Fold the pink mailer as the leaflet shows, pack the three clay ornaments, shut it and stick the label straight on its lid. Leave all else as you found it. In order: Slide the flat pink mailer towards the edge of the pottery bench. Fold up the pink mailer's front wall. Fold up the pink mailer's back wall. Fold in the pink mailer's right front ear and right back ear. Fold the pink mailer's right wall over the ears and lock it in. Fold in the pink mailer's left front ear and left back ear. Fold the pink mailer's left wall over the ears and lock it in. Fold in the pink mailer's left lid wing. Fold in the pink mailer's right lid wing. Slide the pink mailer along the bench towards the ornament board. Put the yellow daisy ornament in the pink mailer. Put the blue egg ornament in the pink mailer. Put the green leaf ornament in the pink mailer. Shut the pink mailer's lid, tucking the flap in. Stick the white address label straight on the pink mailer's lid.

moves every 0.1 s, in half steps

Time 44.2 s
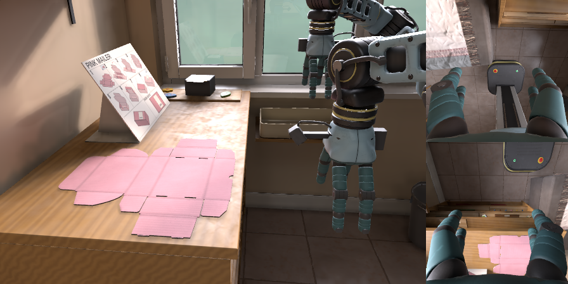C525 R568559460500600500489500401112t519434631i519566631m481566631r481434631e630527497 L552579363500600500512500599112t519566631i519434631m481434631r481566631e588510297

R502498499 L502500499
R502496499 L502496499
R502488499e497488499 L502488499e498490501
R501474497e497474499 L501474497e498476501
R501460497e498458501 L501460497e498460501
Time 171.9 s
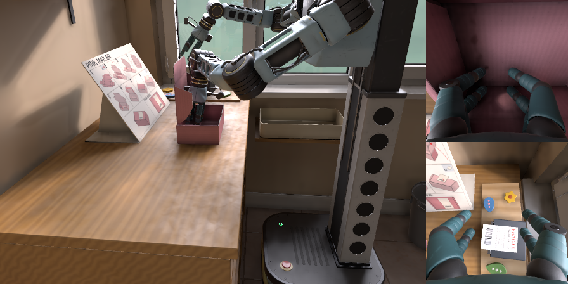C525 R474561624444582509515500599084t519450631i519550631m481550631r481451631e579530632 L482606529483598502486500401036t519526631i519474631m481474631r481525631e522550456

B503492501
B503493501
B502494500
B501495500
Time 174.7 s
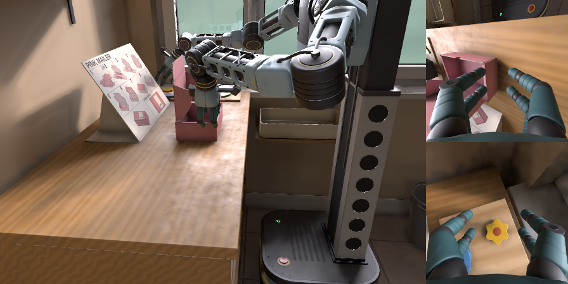C525 R442594644447581525543500590078t519453631i519547631m481547631r481453631e546543615 L497584476506586551488552415036t519526631i519474631m481474631r481525631e549537398

L492498436
L495498474510500498500
hold
hold
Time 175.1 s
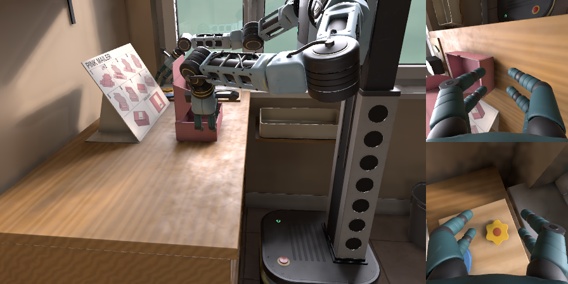C525 R442594644447581526544500590078t519453631i519547631m481547631r481453631e546543615 L496584471507582557489558419036t519526631i519474631m481474631r481525631e554533394

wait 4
R502498502 L502498502
hold
hold
hold
R506522497t500507500i500495500m500494500r500505500
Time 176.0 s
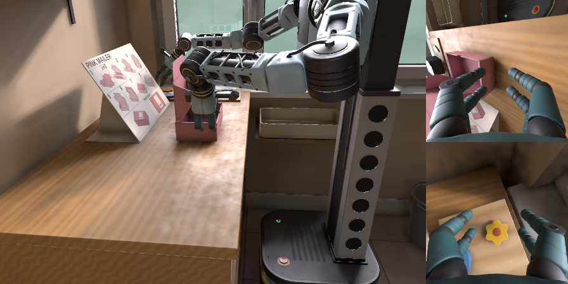C525 R442594645447581526544500590078t519453631i519547631m481547631r481453631e546543615 L496584472507582557489558419036t519526631i519474631m481474631r481525631e554533394

R505544495t500513500i500489500m500488500r500511500
R505552495t500513500i500489500m500488500r500511500
R503544495t500512500i500489500m500488500r500511500
R504528497t500510500i500488500m500488500r500512500 L502500500
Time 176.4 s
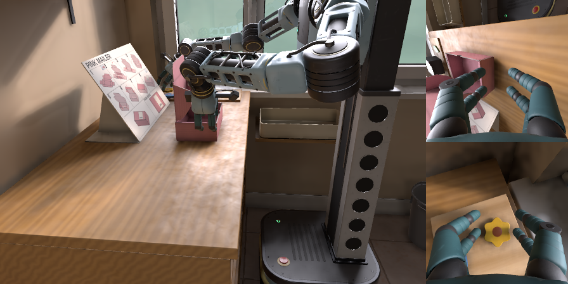C525 R442601644447581526544500590054t519466631i519537631m481535631r481463631e545545613 L496584472507582557489558419036t519526631i519474631m481474631r481525631e554533394

Rt500505500i500490500m500495500r500510500
Rt500504500i500495500m500499500r500501500
Rt500501500i500498499m500497499r500502499
Rt500504499i500495498m500491498r500508498
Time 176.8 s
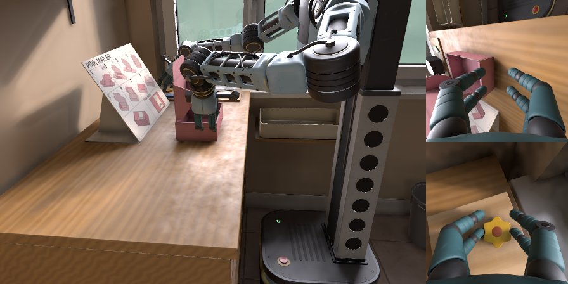C525 R442602644447581526544500590039t519473631i519528631m481532631r481468631e545545612 L497584471507582557489558419036t519526631i519474631m481474631r481525631e554533394

Rt500507498i500489497m500485497r500514497
Rt500509498i500487497m500483497r500517497
Rt500506499
R504500501r500516497
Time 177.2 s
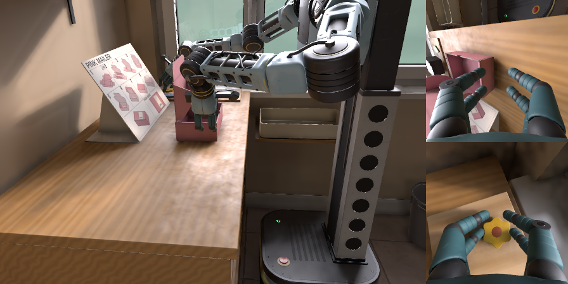C525 R442603644447581526544500590019t519481629i519516628m481531631r481469631e545545612 L496584471507582557489558419036t519526631i519474631m481474631r481525631e554533394

R502492502t500493502i500509502m500495500r500506500
R506478497i500511503m500494500r500507500
R513448473i500510503m500493500r500509500e524498528
R526418444m500491500r500510500
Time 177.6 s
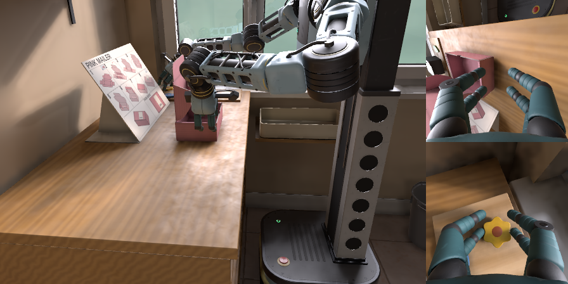C525 R443599642447581526544500590035t519474631i519525631m481532632r481469632e546545614 L496584472507582557489558419036t519526631i519474631m481474631r481525631e554533394

R542402419500498502500m500490499r500511499
R555400404500496502500m500488499
R570414395500492502500m500487498r500512498
R581428391500488502500m500486498r500513498
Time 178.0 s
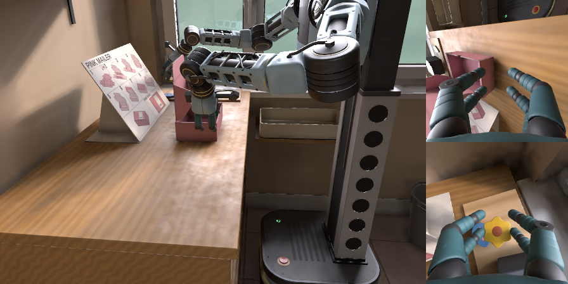C525 R451584628445580525542500591036t519474631i519526631m481532632r481469632e555546621 L496584471507582557489558419036t519526631i519474631m481474631r481525631e554533394

R591446389500484502500m500486497r500514497e565496541
R598458386500484502500m500485497r500515497e562492537
R602470385500484500500m500484497r500516496
R606480384500484500500m500483496
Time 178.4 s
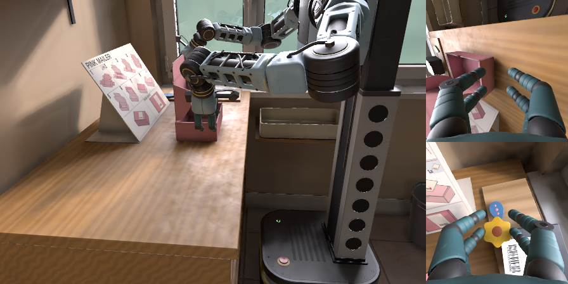C525 R465578611442579521534500594036t519474631i519526631m481531632r481469632e566545628 L496584472507582557489558419036t519526631i519474631m481474631r481525631e554533394

R606488384500484500500m500482496r500517496
R606496382500484502500m500481495r500518495
R604502383498484502500m500480495r500519495
R602506381498484502500m500479495r500520495
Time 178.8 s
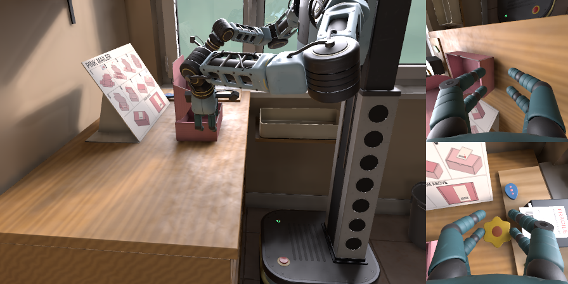C525 R481577593439578517526500597036t519474631i519526631m481531632r481469632e573546630 L496584471507582557489558419036t519526631i519474631m481474631r481525631e554533394

R599512379500484500500m500479494r500520494e514522489
R594516374500484500500m500478494r500521494e502532479
R586522372500484502500m500477494r500522494
R576524365498484502500m500477493r500523493
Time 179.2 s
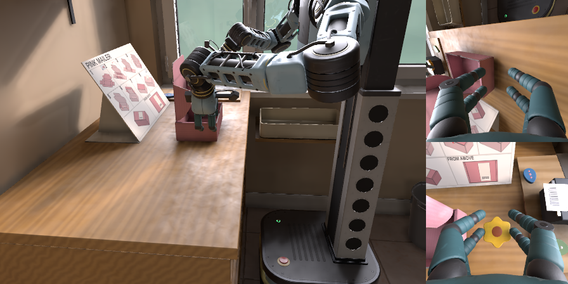C525 R495580574438577512518499598036t519474631i519526631m481531632r481469632e575550628 L496584471507582557489558419036t519526631i519474631m481474631r481525631e554533394

R561522360498486502500m500476493r500524493
R546520355498488502500m500475492e457576411
R523514351500490502500m500474492r500525492e440574389
R502508351r500526492e442576364
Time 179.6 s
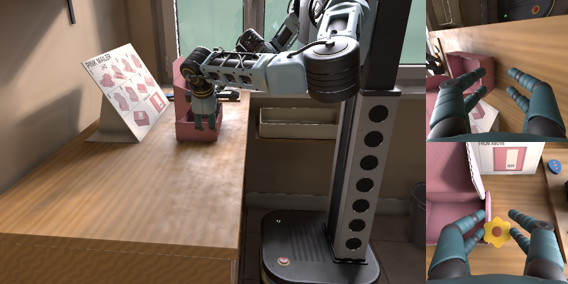C525 R501583551436576508512500599036t519474631i519526631m481530632r481469632e569561615 L496584471507582557489557419036t519526631i519474631m481474631r481525631e554533394

R478512353500496500500m500473491r500527492e446566354
R457520361m500472491r500528491e461556349
R439542381m500472490e467536370
R424564400m500471490r500529490e470518396
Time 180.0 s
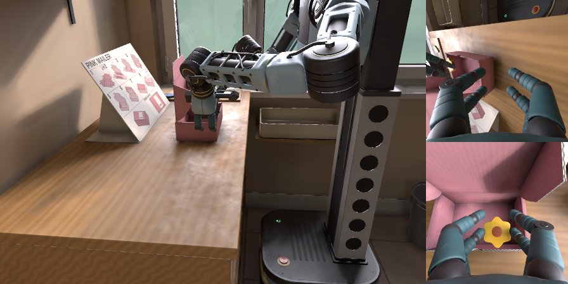C525 R494587530436577508511499599036t519474631i519526631m481530632r481469632e562571592 L496584471507582557489558419036t519526631i519474631m481474631r481525631e554533394

R414586425m500470490r500530490
R414594443m500470489r500531490
R434580466m500469489r500531489
R462556483r500532489
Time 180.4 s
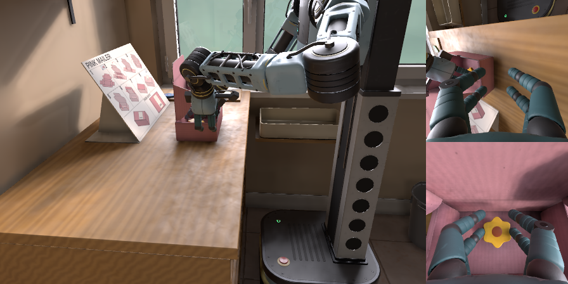C525 R482600521436577508511499599036t519474631i519526631m481530632r481469632e557571581 L496584471507582557489558419036t519526631i519474631m481474631r481525631e554533394

R485538497m500468488r500533488
R496526503
R501518504m500467487r500534487
Rm500466487r500535487
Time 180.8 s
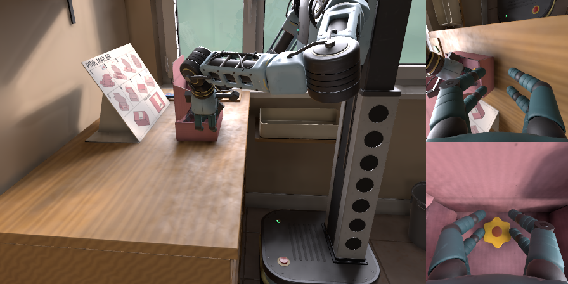C525 R480604521436576507511499599036t519474631i519526631m481530632r481469632e558572580 L496584471507582557489558419036t519526631i519474631m481474631r481525631e554533394

hold
Rm500465486r500536486
Rr500537486
Rm500464485r500538485
Rt500493500i500507500m500470488r500532488
Rt500481500i500519500m500481494r500521494
Rt500481500i500519500m500485495r500517495
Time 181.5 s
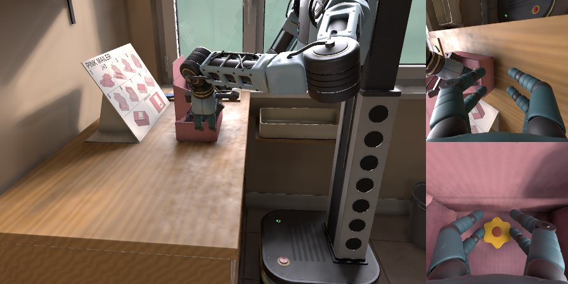C525 R480604520436576507511499599048t519467631i519532631m481531631r481469631e558572580 L496584471507582557489558419036t519526631i519474631m481474631r481525631e554533394

Rm500487496r500514496
Rm500490497r500511497
Rm500492498r500509498
Rm500495499r500506499
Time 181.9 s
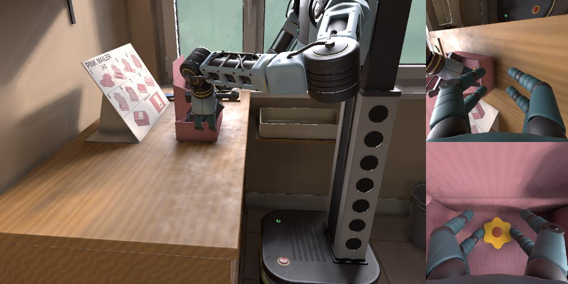C525 R480604521436577507511500599075t519454631i519546631m481532630r481469631e558572580 L496584471507582557489558419036t519526631i519474631m481474631r481525631e554533394

Rm500497500r500503499
Rm500500501r500501499
Rm500503501r500498500
Rm500505501r500496500
Rm500507501r500493501
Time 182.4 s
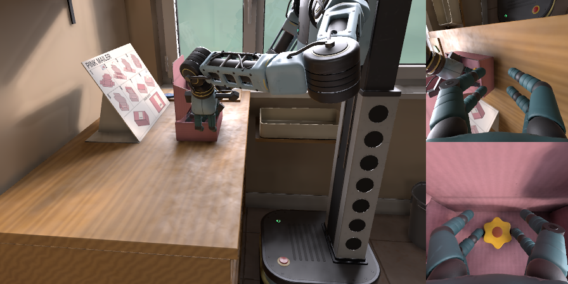C525 R480605521436577507511500599075t519454631i519546631m481535631r481466631e558572580 L496584471507582557489558419036t519526631i519474631m481474631r481525631e554533394

Rm500509500r500491501
Rm500509500r500490500
Rm500508500r500490500
Rm500505500r500491500
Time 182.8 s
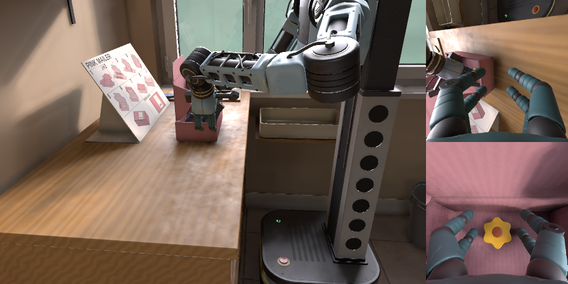C525 R480605521436577507511500599075t519454631i519546631m481544631r481456631e558572580 L496584471507582557489558419036t519526631i519474631m481474631r481525631e554533394

R502496502r500495500
R502488502
R509472504r500500499
R535446514r500501500e502498520
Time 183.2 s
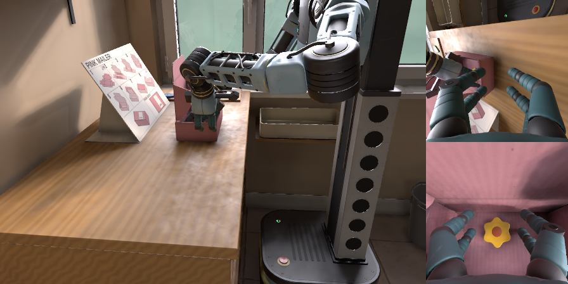C525 R481602521436577507511500599075t519454631i519546631m481546631r481453631e558572580 L496584471507582557489558419036t519526631i519474631m481474631r481525631e554533394

R564422527e513502534
R589410542e523504548
R599408559e542510549
R591422584e560512558
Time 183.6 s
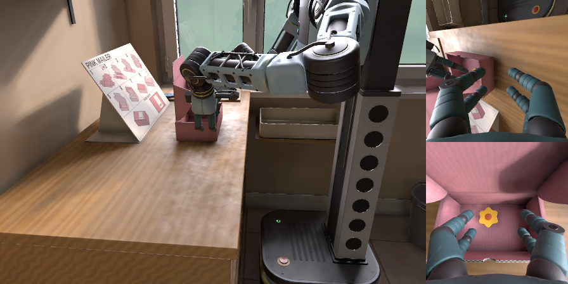C525 R493589527436576507510500599075t519454631i519546631m481546631r481453631e561572586 L496584471507582557489558419036t519526631i519474631m481474631r481525631e554533394

R576442610e570504578
R554466632e574488602
R532484647e573470618
R511494653502502498500e568452623
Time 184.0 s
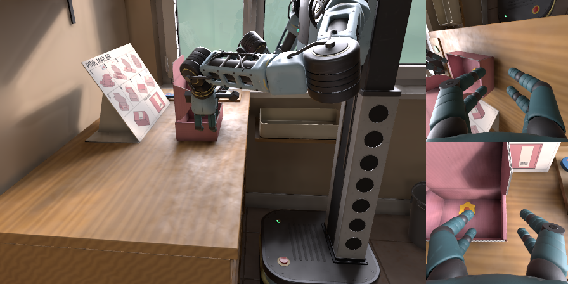C525 R501584547436577506511500599075t519454631i519546631m481546631r481453631e572572600 L496584471507582557489558419036t519526631i519474631m481474631r481525631e554533394

R495496656501502496500e562440621
R484488654501502494500e551428610
R476478651501502494500e543422600
R467464647501502494500e533420587
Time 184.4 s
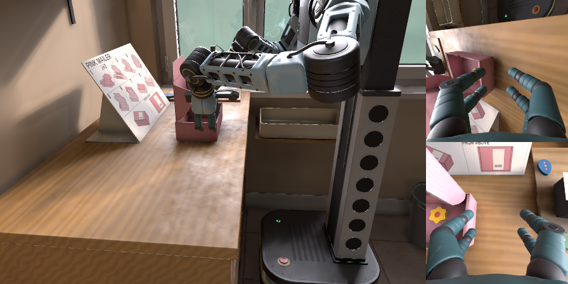C525 R499582570439579507511500599075t519454631i519546631m481546631r481454631e581562619 L496584471507582557489558419036t519526631i519474631m481474631r481525631e554533394

R460456644501502494500e522420575
R453450641501502494500e514426563
R444450637499502494500e501434549
R435454632499502494500
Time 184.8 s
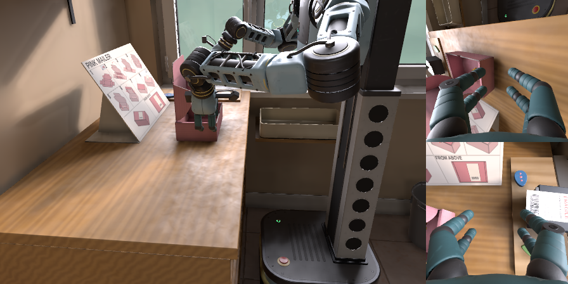C525 R491576592442581507512500599075t519454631i519546631m481546631r481454631e584550629 L496584472507582557489558419036t519526631i519474631m481474631r481525631e554533394

R422460627499502494500
R408478617499502494500
R395500603499502494500
R385530583501502494500
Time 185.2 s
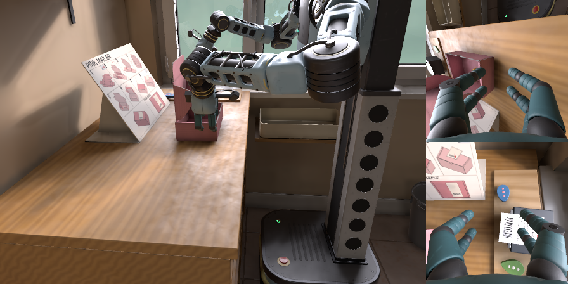C525 R477573610445583506513501599075t519454631i519546631m481546631r481454631e578546631 L496584472507582557489558419036t519526631i519474631m481474631r481525631e554533394

R380552563501502494500
R378572545501502494500
R379586529
R381596518501502496500
